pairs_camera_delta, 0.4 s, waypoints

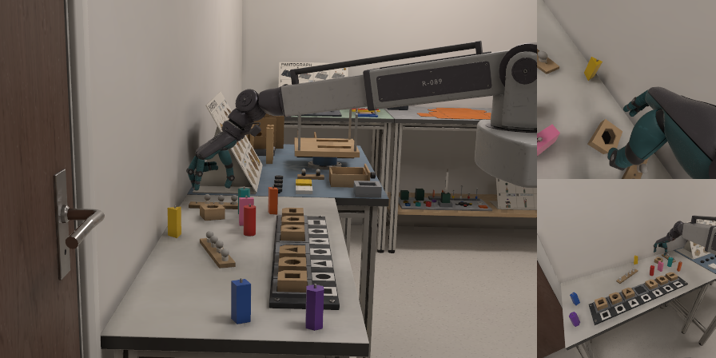R -148 13 1838, -2 97 23, -95 6 -31, 70, tips 15 5 122, 24 90 123, 6 90 123, -8 31 78, -18 32 70. Base. Camera 504, 2 -98 -22

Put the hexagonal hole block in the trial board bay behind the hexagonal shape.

position x=-1 y=+43 z=+10 rotation rx=-0.2 ry=-0.8 rz=-0.2 grip=-1 thumb thumb_x=+0 thumb_y=+1 thumb_z=+0 index index_x=+0 index_y=+0 index_z=+0 middle middle_x=+0 middle_y=+0 middle_z=+0 ring ring_x=+0 ring_y=+0 ring_z=-1 little little_x=+0 little_y=+0 little_z=+0 | base forward=+0 left=+0 turn_left=+0.0
